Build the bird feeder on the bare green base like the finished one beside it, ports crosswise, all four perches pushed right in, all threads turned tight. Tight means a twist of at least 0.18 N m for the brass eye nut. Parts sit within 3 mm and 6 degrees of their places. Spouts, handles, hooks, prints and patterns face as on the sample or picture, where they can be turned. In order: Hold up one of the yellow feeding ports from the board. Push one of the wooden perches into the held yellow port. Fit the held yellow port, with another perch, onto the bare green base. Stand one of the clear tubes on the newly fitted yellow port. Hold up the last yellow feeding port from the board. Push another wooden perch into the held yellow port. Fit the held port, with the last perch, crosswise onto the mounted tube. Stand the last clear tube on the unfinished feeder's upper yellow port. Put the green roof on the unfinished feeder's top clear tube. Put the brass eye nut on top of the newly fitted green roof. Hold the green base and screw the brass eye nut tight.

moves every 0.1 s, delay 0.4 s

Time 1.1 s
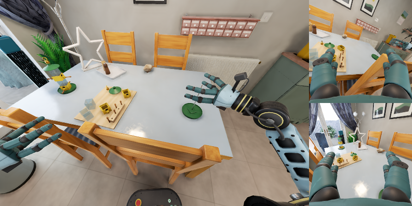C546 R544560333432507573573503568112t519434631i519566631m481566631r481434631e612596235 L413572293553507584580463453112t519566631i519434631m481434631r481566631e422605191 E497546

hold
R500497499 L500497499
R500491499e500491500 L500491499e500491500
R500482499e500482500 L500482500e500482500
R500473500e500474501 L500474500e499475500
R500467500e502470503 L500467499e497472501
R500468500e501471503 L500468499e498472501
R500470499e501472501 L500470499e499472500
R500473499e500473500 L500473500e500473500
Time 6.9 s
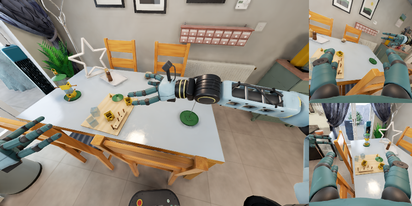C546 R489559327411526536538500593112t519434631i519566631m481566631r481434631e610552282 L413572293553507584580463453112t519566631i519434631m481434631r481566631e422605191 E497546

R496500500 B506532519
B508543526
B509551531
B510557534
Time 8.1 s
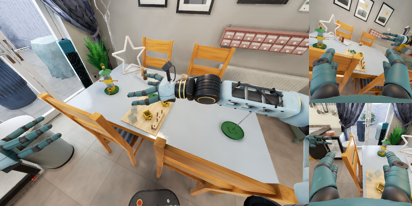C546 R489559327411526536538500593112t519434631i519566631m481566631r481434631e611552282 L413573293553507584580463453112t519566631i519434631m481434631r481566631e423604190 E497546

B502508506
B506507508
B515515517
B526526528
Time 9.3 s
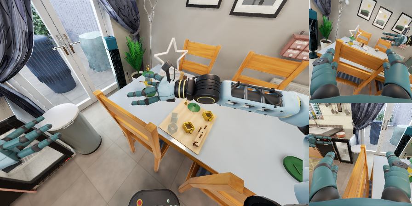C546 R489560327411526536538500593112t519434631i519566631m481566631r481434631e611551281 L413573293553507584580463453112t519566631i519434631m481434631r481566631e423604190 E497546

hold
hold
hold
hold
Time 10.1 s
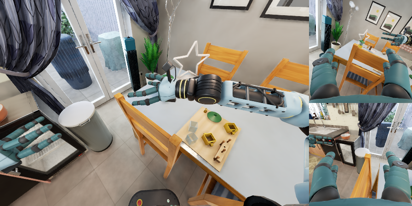C546 R488559327410525536538500593112t519434631i519566631m481566631r481434631e609552283 L413572293553507584580463453112t519566631i519434631m481434631r481566631e421605191 E497546

hold
L499500503500499500500
L493503513500498498500e489497502
L486508529500495497500e478493503
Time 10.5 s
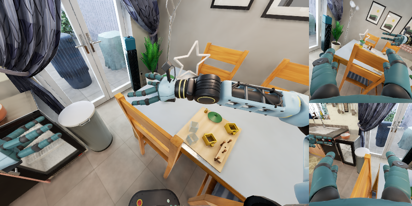C546 R489559327410526536538500593112t519434631i519566631m481566631r481434631e610552282 L413572293553507584580463453112t519566631i519434631m481434631r481566631e422605191 E497546

L480516546499491496500e465487506
L475529561497487497500e453481509
L473546570495483500500e446475514
L473564572493480505500e442469519
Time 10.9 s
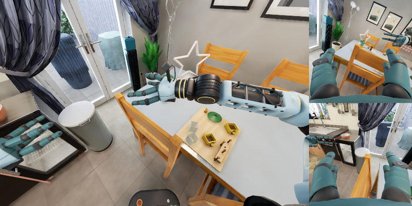C546 R489559327411526536538500593112t519434631i519566631m481566631r481434631e610552282 L411573297552506585580462454112t519566631i519434631m481434631r481566631e419604191 E497546

L473580565491478512500e442463524
L473588551491479519500e445458528
L473588533493482524500e450456530
L473579516495486527500e457456531
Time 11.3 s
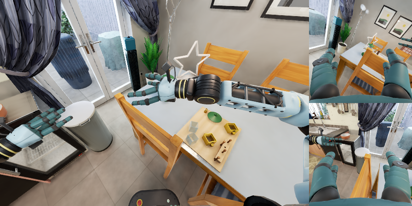C546 R489559327411526537538500593112t519434631i519566631m481566631r481434631e610552282 L403586319538509592586459469112t519566631i519434631m481434631r481566631e403597196 E497546

L473566503497489527500e464459529
L477548496498493523500e472464525
L483531493499497517500e481473519
Le490485511
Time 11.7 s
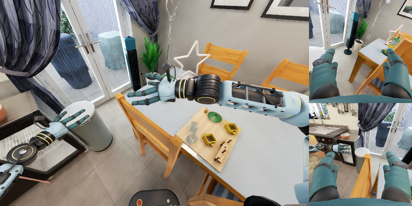C546 R489559327411526537538500593112t519434631i519566631m481566631r481434631e610552282 L394614333515523596597478490112t519566631i519434631m481434631r481566631e387586205 E497546

L495506497
hold
hold
hold
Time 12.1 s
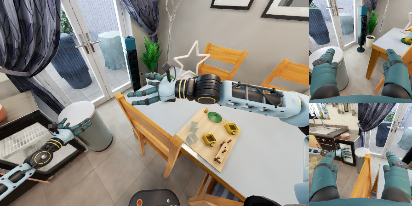C546 R489559327411526537538500593112t519434631i519566631m481566631r481434631e610552282 L388627332504526597600499496112t519566631i519434631m481434631r481566631e380577212 E497546

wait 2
L501498498
hold
L502498498
hold
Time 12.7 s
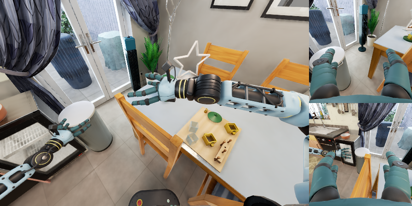C546 R489559327411526536538500593112t519434631i519566631m481566631r481434631e610552282 L387627332504526596600500496112t519566631i519434631m481434631r481566631e380576212 E497546

hold
hold
E499500
E487499
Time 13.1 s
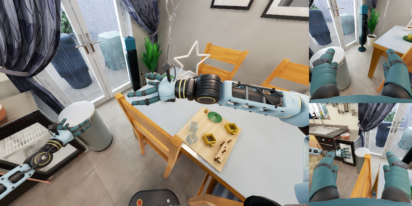C546 R489559327411526536538500593112t519434631i519566631m481566631r481434631e610552282 L387627332504526596600500496112t519566631i519434631m481434631r481566631e380576212 E497546

E463498
E430497
E398496
E372494
E356493
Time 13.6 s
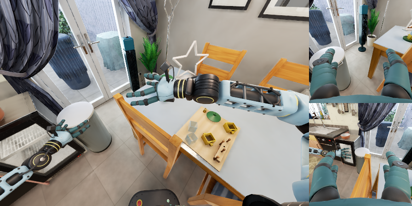C546 R484559326409526532533500594112t519434631i519566631m481566631r481434631e607552288 L382627326499526596600500501112t519566631i519434631m481434631r481566631e381576205 E494546

E349493
E354493
E369494
E395495
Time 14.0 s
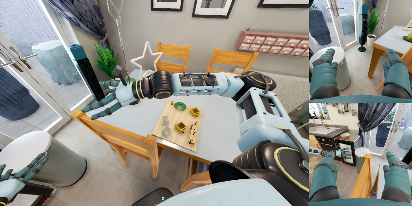C545 R440560306405526485484500599112t519434631i519566631m481566631r481434631e567552331 L350627258453526584587500548112t519566631i519434631m481434631r481566631e406576151 E466544

E428497
hold
hold
L501499500
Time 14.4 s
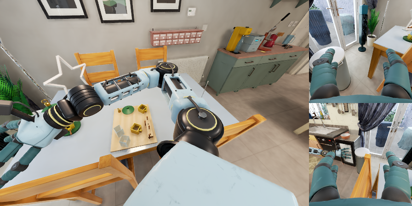C543 R407561259429526435432500574112t519434631i519566631m481566631r481434631e499553350 L359628170414526545546500589112t519566631i519434631m481434631r481566631e464577112 E432543

hold
hold
hold
hold
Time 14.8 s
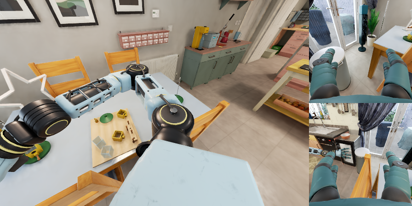C543 R403561246438526426423500564112t519434631i519566631m481566631r481434631e482553349 L368628151409526533534500594112t519566631i519434631m481434631r481566631e481577108 E425543

R502504509t500511500i500490500m500489500r500511500
R502510518502500501500t500512500i500488500m500488500r500512500
R499518533506500504500t500511500i500489500m500489500r500511500
R495525545510501507500t500511499i500490499m500490499r500510499
R489528554517501510500t500507500i500493500m500494500r500506500
R483530557522501512500t500509501i500486501m500486501r500514501
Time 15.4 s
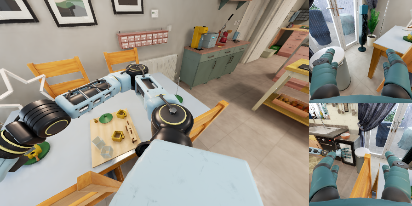C543 R403562249438526426423500564100t519443632i519559632m481558632r481442632e484553350 L368628151409526533534500594112t519566631i519434631m481434631r481566631e481577108 E425543

R478528557527500514500t500503500i500496500m500496500r500504500
R475527554530498515500t500505500i500493500m500493500r500507500
R474525552533497514500t500519498i500474497m500474497r500526497
R474524549535496514500t500499499i500501499m500501499r500499499
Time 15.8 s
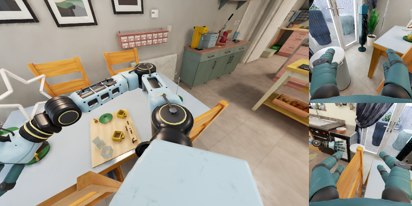C543 R400571264435531431424482563078t519453631i519548632m481548632r481452632e493554353 L368628151409526533534500594112t519566631i519434631m481434631r481566631e480577108 E425543

R475522547536495512500
R477522546536494511500t500489500e491495499
R479521545537493510500i500507500m500507500r500493500
R480521544537492509500
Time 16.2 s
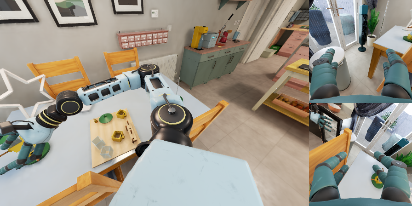C543 R391580281431542441428450549050t519466631i519532631m481532631r481468631e495555353 L368628151409526533534500594112t519566631i519434631m481434631r481566631e481577108 E425543

R482521542538491507500
R484520542538489505500
R487520541537488503500
R490520540537487502500
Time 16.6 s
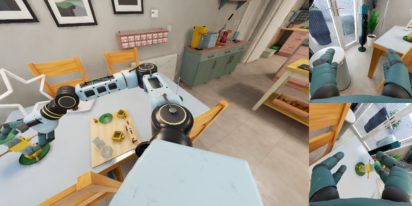C543 R383587296429555456433428518074t519455631i519545631m481545631r481455631e492554353 L368628151409526532534500594112t519566631i519434631m481434631r481566631e481577108 E425543

R492520539537486500500
R494520538537485498500
R497520538536483496500e489493495
R499520537535482495500
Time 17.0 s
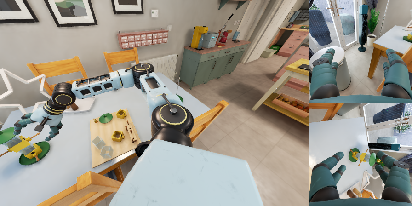C543 R378594310431567472437426478074t519455631i519545631m481545631r481455631e489553351 L368628151409526532534500594112t519566631i519434631m481434631r481566631e481577108 E425543

R502520537534482493500
R504519536534481491500
R507519536533480489500
R509519535532479488500
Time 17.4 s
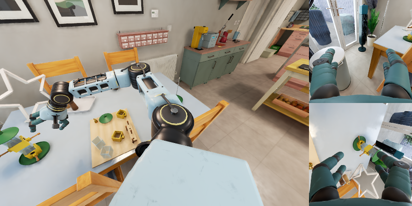C543 R377602323437577489443445439074t519455631i519545631m481545631r481455631e485552350 L368628151409526532534500594112t519566631i519434631m481434631r481566631e481577108 E425543

R511519534531479486500
R514518533530479485500
R516518532529478483500
R518518531527478482500e492497496
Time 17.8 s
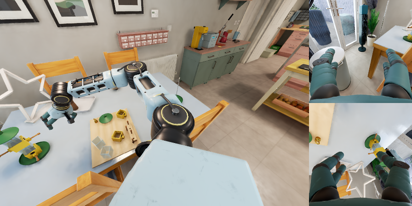C543 R379608335446584506456478413074t519455631i519545631m481545631r481455631e482551349 L368628151409526532534500594112t519566631i519434631m481434631r481566631e481577108 E425543

R521518531526478480500e492496496
R523517530525478478500
R524517529523477477500
R526516528522477476500
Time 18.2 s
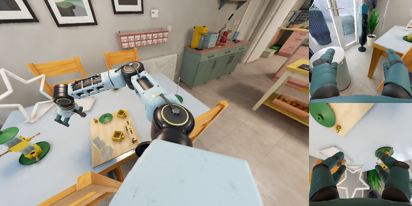C543 R383615346458588523479515403074t519455631i519545631m481545631r481455631e480551348 L368628151409526532534500594112t519566631i519434631m481434631r481566631e481577108 E425543

R528516528520477474500
R530516527519478473500
R531516526517478472500
R533517525516479471500
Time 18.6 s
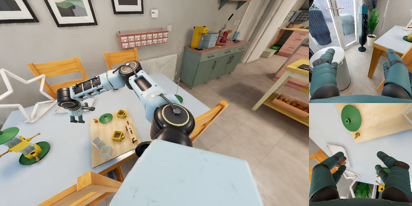C543 R391621356473589538511542410074t519455631i519545631m481545631r481455631e479550347 L368628151409526532534500594112t519566631i519434631m481434631r481566631e481577108 E425543

R534517525515479470500
R536517524513480469500
R537518523512480468500
R538519523510481467500e499514499
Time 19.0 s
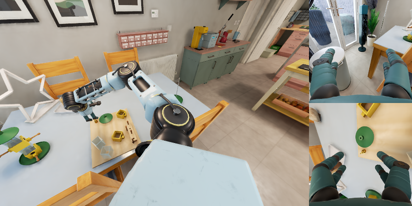C543 R401626365489586550547549427074t519455631i519545631m481545631r481455631e478551347 L368628151409526532534500594112t519566631i519434631m481434631r481566631e481577108 E425543

R538521523509482467500e501518500
R538523523507484468500
R536527522505486471500e498520498
R532530521504488475500e498522497
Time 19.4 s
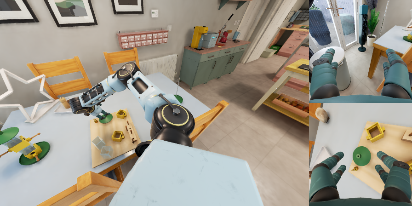C543 R414633374507578563580533450074t519455631i519545631m481545631r481455631e478553346 L368628151409526532534500594112t519566631i519434631m481434631r481566631e481577108 E425543

R525531518503491482500
R517528514502494488500
R510519508
hold
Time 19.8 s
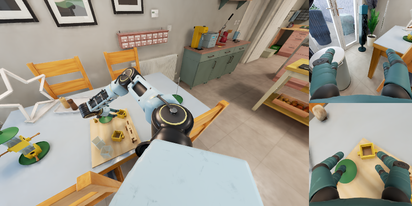C543 R425640381520570568593509464074t519455631i519545631m481545631r481455631e478559346 L368628151409526533534500594112t519566631i519434631m481434631r481566631e481577108 E425543

R502503501
hold
hold
hold
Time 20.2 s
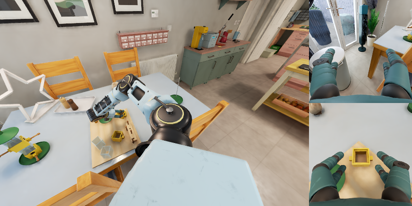C543 R429648385523567571595500469074t519455631i519545631m481545631r481455631e477564345 L368628151409526532534500594112t519566631i519434631m481434631r481566631e481577108 E425543

R502506503
R503513506
R504521508499501500500
R504525510
R504525509
R504522508
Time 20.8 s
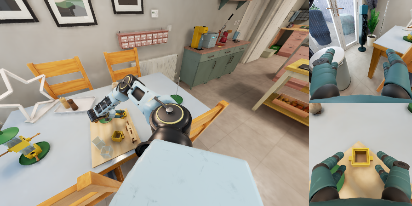C543 R429649385523567571595500469074t519455631i519545631m481545631r481455631e476565344 L368628151409526532534500594112t519566631i519434631m481434631r481566631e481577108 E425543

R504518506
R503514505
R502509503
hold
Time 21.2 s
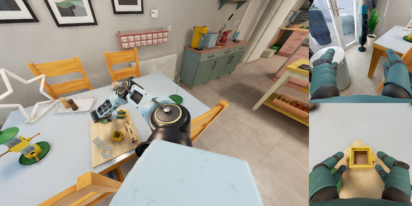C543 R430657388524567570595499468074t519455631i519545631m481545631r481455631e474570342 L368628151409526532534500594112t519566631i519434631m481434631r481566631e481577108 E425543

hold
Rt500507500i500494500m500494500r500506500
Rt500513500i500488500m500488500r500512500
Rt500512500
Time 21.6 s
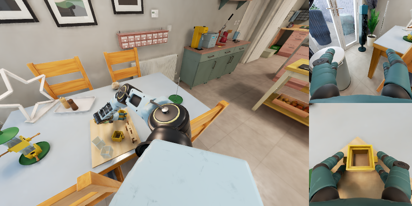C543 R431661390524567570595500468074t519455631i519545631m481545631r481455631e473573340 L368628151409526532534500594112t519566631i519434631m481434631r481566631e481577108 E425543

Rt500511500i500488500m500488500r500512500
Rt500499500i500500499m500500499r500505500
Rt500504499i500494499m500494499r500506499
Rt500513497i500480496m500480496r500518496
